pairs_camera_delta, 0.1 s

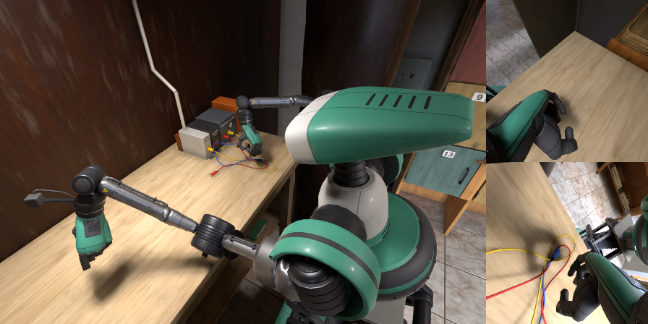R 12 -36 1057, -41 77 48, 85 51 -10, 15, tips 18 26 107, 17 68 108, 6 43 75, -10 40 66, -21 39 60. L -427 237 651, -53 56 63, -45 -82 35, 15, tips 17 -26 107, 17 -68 108, 6 -43 74, -10 -40 66, -21 -39 60. Base. Camera 678, -6 -79 -61

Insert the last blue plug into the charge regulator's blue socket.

R: position x=+3 y=+4 z=-2 rotation rx=-3.4 ry=+12.7 rz=+5.1 grip=+1 thumb thumb_x=+0 thumb_y=+0 thumb_z=+0 index index_x=+0 index_y=+0 index_z=+0 middle middle_x=+0 middle_y=+0 middle_z=+0 ring ring_x=+0 ring_y=+0 ring_z=-1 little little_x=+0 little_y=+0 little_z=+0 | L: position x=+0 y=+0 z=-1 grip=+1 thumb thumb_x=+0 thumb_y=+0 thumb_z=+0 middle middle_x=+0 middle_y=+0 middle_z=+0 ring ring_x=+0 ring_y=+0 ring_z=-1 little little_x=+0 little_y=+0 little_z=+0 | base forward=+0 left=+0 turn_left=+0.0
